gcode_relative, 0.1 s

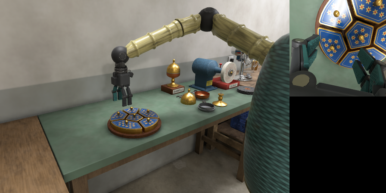R 787 1 127, 0 1 -100, -97 25 0, 82. Base. Camera 94 673 499, 59 -73 -34, -78 -63 -1

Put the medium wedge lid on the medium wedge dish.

G91 G1 X-7.6 Y0.1 Z15.9 A0.0 B0.0 C0.0 S92.3
